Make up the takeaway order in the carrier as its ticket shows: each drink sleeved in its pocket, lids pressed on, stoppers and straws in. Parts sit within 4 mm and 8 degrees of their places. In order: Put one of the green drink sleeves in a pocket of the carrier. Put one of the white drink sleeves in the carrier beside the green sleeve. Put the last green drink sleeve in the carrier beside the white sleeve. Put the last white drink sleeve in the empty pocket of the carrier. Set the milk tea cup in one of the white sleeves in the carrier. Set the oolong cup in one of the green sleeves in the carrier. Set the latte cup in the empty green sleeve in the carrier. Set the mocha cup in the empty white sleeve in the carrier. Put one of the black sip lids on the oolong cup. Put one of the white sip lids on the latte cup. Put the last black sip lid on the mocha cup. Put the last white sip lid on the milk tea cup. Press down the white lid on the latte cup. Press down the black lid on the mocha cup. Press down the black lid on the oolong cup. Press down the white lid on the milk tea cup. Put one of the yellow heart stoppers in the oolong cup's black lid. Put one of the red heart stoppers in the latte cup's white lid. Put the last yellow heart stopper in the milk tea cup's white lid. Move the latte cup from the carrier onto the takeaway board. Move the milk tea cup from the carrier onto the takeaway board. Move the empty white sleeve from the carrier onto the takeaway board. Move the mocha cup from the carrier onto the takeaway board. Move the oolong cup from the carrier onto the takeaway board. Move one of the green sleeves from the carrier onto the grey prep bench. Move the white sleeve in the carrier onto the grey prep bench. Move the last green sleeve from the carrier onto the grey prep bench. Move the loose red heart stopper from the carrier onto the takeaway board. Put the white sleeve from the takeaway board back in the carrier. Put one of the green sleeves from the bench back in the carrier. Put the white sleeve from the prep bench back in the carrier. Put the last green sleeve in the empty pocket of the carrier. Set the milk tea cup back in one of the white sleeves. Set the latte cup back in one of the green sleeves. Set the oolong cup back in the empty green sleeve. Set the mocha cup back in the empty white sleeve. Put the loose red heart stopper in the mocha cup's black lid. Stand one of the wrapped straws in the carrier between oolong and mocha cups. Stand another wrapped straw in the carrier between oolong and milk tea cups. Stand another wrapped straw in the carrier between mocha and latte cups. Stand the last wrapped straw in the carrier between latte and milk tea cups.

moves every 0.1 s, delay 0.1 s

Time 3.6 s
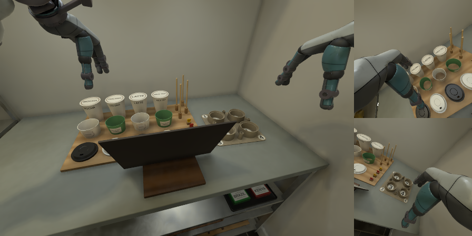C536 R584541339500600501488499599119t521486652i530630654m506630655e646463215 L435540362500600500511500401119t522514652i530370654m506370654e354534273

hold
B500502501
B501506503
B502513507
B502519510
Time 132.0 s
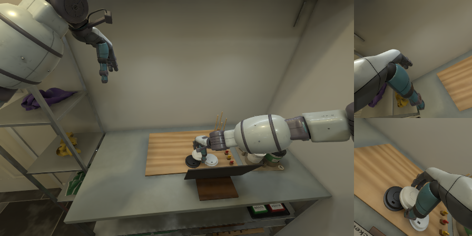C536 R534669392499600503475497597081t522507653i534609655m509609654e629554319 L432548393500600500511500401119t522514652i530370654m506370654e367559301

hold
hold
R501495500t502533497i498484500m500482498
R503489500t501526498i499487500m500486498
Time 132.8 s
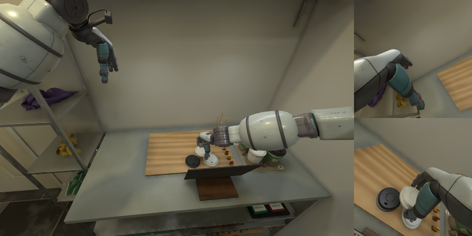C536 R541662395500600504482496598083t522506653i534609655m509609655e632551317 L432548393500600500511500401119t522514652i530370654m506370654e367559301

R550490514502518499500t500511500i499495500m500494500e518497484
R551489516502518499500t500510500i499496500e516497484
R551489516502518499500t500509500m500495500e514497485
R550489515502519499500e512497487
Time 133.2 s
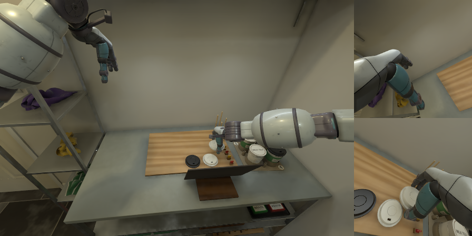C536 R563657401502600506509493599083t522505653i534609655m509609655e640549309 L432547393500600500511500401119t522514652i530370654m506370654e367559301

R550490515502519498500t500508500e510498489
R551488516502518498500i500496500e508498491
R551488516503518498500e507497492
R551490515502518499500i500497500e505498494
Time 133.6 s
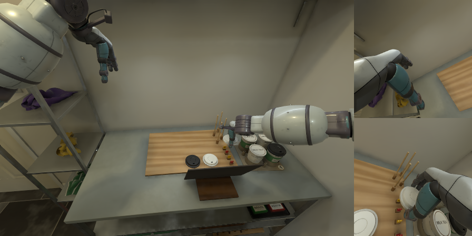C536 R586652408505600508536490593084t522505653i534609655m509609655e645548304 L432548393500600500511500401119t522514652i530370654m506370654e367559301

R550490516502518499500e503499496
R549490516502518498500t499508500e501499498
R544495513502516498500e499501501
R536500511502513498500e498502503
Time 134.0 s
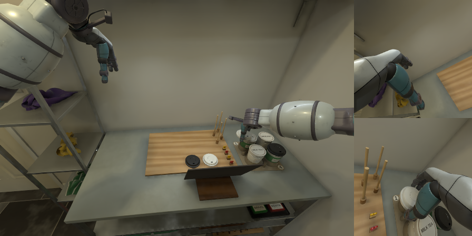C536 R608648415508599510560487579084t522505653i534609655m509609655e647548302 L432548393500600500511500401119t522514652i530370654m506370654e367559301

R523506507501509499500
R511510504501504499500
R503506502501501499500
hold
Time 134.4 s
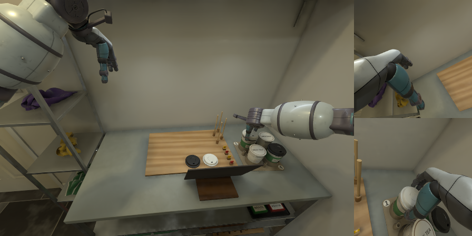C536 R617651417510599510568486572084t521505653i534609655m509609655e646549302 L432548393500600500511500401119t522514652i530370654m506370654e367559301

hold
hold
R500501500
hold
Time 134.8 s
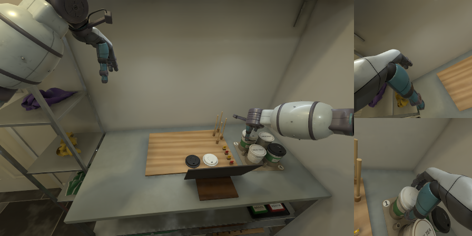C536 R617651417511599510568485572084t521505653i534609655m509609655e646549303 L432548393500600500511500401119t522514652i530370654m506370654e367559301

hold
hold
R499504500500500497500
R499509501501500495500
R499510501
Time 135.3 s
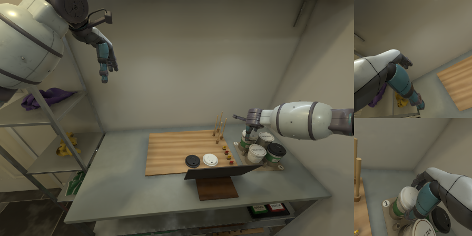C536 R617651418512599510568484572084t521505653i534609655m509609655e645550303 L432548393500600500511500401119t522514652i530370654m506370654e367559301

R500508500
R500505500
R500504500
R500502500
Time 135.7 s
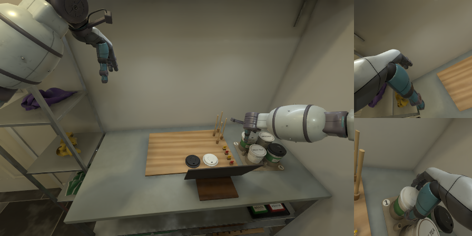C536 R617655417515598511567482572084t521505653i534609655m509609655e644551305 L432548393500600500511500401119t522514652i530370654m506370654e367559301

hold
hold
R500501500t500504500i500498500m500498499
Rt501500500i501500500m500499500
R500501500t500499500i500501500m500501500
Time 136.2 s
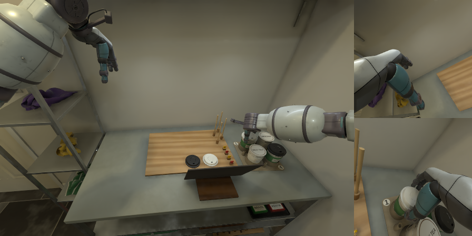C536 R617656418515598511567482572085t521505653i534609655m509609655e644552305 L432548393500600500511500401119t522514652i530370654m506370654e367559301

hold
Rt500499500i499501500m500501500
Rt500499500i500502500m500501500
Rt500495500i500505500m500505500
R500499500t500493500i500508500m500508500
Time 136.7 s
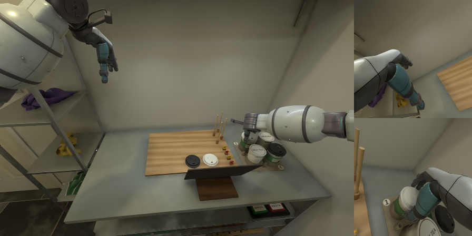C536 R617656418515598511567482572088t521503653i534611655m509611655e644552305 L432548393500600500511500401119t522514652i530370654m506370654e367559301

R500491500i500507500m500508500
R500483500e502491498
R500481500
R500483500
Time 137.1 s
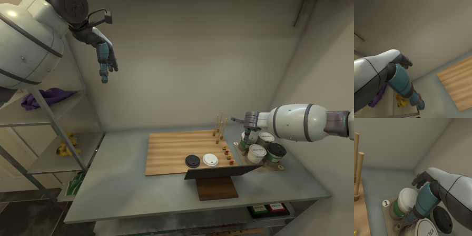C536 R617652418515598511567482572103t521496653i534619655m509619655e644550304 L432548393500600500511500401119t522514652i530370654m506370654e367559301

R501491499
hold
hold
hold
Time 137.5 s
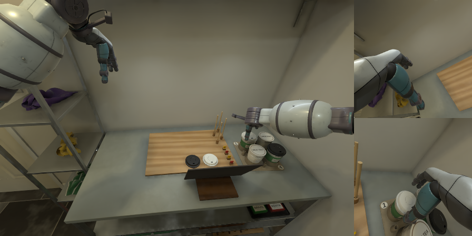C536 R617648418515598511567482572104t521496653i534619655m509620655e645548303 L432548393500600500511500401119t522514652i530370654m506370654e367559301

R493495497499498500500t500504501i500498500m500499500
R486492492499495500500t500508501i500495500m500496500
R475496485499491501500t500511501i500492500m500492500
R466505480498487501500t500511500i500490500m500490500e505498494
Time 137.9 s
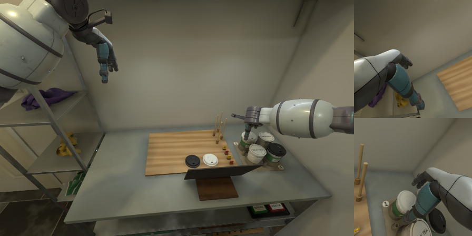C536 R614646416515598511565482574098t521499653i534617655m509619655e646548302 L432548393500600500511500401119t522514652i530370654m506370654e367559301

R461509478497484501500t500510500i500489500m500489500e504498495
R458511478497483502500t500509500i500489500m500489500e503500496
R456512478497484502500t500509500i500489500m500489500e501502499
R454512479497483502500t500509500i500489500m500489500e498503503
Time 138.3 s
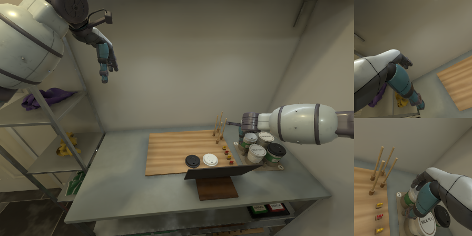C536 R597649407511599510547486587072t521512654i534604655m509605655e648547300 L432548393500600500511500401119t522514652i530370654m506370654e367559301

R453512482497483502500t500508500i500495500m500495500e496502505
R454511485498483502500t500502500i500495500m500494500e493502508
R453511486498483502500t500502500e491502511
R452513487497483502500t500499500i500499500m500499500e489503514
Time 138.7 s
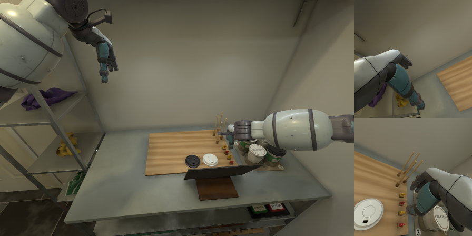C536 R577654399507599509523489597054t521521654i534594655m509596655e646548302 L432547393500600500511500401119t522514652i530370654m506370654e367559301

R452512491497483502500t500508499i499496500m500496499e486503516
R451511493497483502500t500501500i500499500m500499500e484502517
R451512494497483502500t500503500i500498500m500498500e481503519
R453513495497484502500t500499500i500501500m500501500e479503520
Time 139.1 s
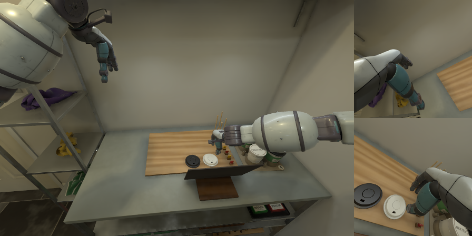C536 R555659394503600506498494600046t521525653i533591655m509591654e640549309 L432547393500600500511500401119t522514652i530370654m506370654e367559301

R459514497498486502500i500501500e480504519
R467515498499489502500e482506516
R480516498499493502500
R491512500
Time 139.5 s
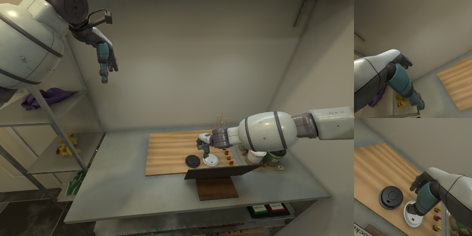C536 R537666392500600503477497597047t521524653i534592655m509592654e631551318 L432548393500600500511500401119t522514652i530370654m506370654e367559301

R498507499500499501500
R500503499
R500499501500500500500
hold
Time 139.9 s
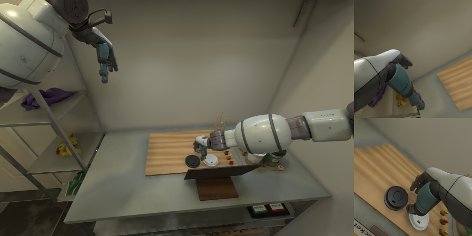C536 R534669392499600503474497596048t521524653i534592655m509592654e629553319 L432548393500600500511500401119t522514652i530370654m506370654e367559301

hold
hold
R501508501
R502516502
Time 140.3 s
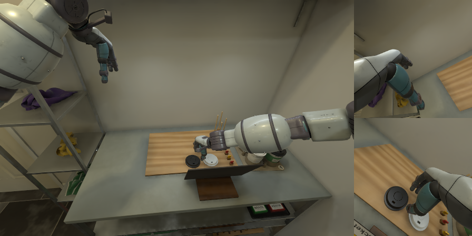C536 R534669392499600502474497596048t521524653i534592655m509592654e629553319 L432548393500600500511500401119t522514652i530370654m506370654e367559301

R501519502500501499500
R498516501e492509505
R493510501e492505506
R488504499e491504506
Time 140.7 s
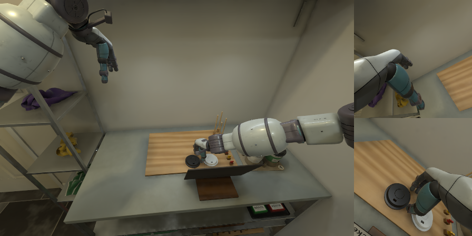C536 R534676393500600502475498597048t521524653i534592655m509592654e626558321 L432548393500600500511500401119t522514652i530370654m506370654e367559301

R480502498e488504508
R472499498e483504511
R465501496e478506515
R460501497e474506517
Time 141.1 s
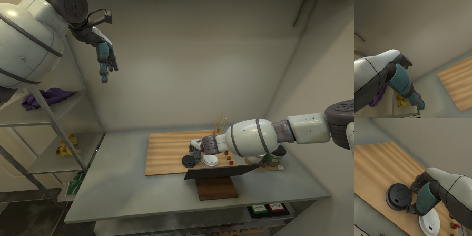C536 R526677393500600502475498597048t521524653i534592655m509592654e621560325 L432547393500600500511500401119t522514652i530370654m506370654e367559301

R458500497e471506517
R457498498e470506515
R458500497e468507515
R458501496e468507514
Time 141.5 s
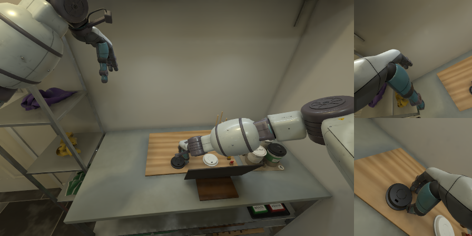C536 R508677391500600502475498597048t521524653i534592655m509592654e609562331 L432548393500600500511500401119t522514652i530370654m506370654e367559301

R458500496e467507513
R460499498e468506512
R468500498e473505509
R476501497e481505506
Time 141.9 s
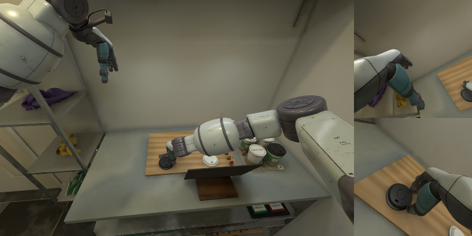C536 R490677390500600502475498597048t521524653i534592655m509592654e594565337 L432548393500600500511500401119t522514652i530370654m506370654e367559301

R488499499
hold
R501500501
hold
